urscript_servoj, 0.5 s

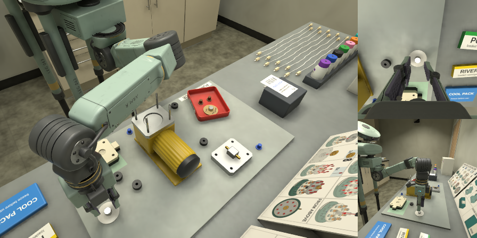R joints 5 115 92 75 65 94 113, 632 -415 66, -1 0 -100, -24 -97 0, 32. Torso joints 599. Base. Camera 879 -473 574, -38 56 -74, 81 58 2
servoj([0.0936, 2.0098, 1.6030, 1.3160, 1.1325, 1.6492, 1.9657])
rq_move(187)
set_torso([0.599])
set_base([0.000, 0.000, 0.0000])

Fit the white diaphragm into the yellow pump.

servoj([0.0941, 1.9673, 1.5666, 1.3202, 1.1846, 1.6670, 1.9512])
